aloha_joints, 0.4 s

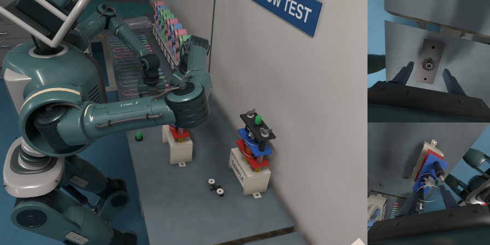R joints 106 23 -94 96 -60 81 -58, 399 1 233, -20 24 -95, -77 -64 0, 55. L joints 104 62 -125 125 -99 70 -28, 354 268 45, 0 5 -100, 100 -2 0, 74. Torso joints 326. Base. Camera 159 -887 790, 23 78 -58, 96 -27 3
[1.816, 1.080, -2.181, 2.183, -1.733, 1.230, -0.490, 0.67, 1.850, 0.394, -1.636, 1.668, -1.042, 1.417, -1.020, 0.50, 0.326, 0.000, 0.000, 0.000]

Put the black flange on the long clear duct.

[1.805, 1.076, -2.184, 2.178, -1.742, 1.221, -0.487, 0.67, 1.843, 0.397, -1.640, 1.675, -1.049, 1.411, -1.020, 0.45, 0.326, 0.000, 0.000, 0.000]
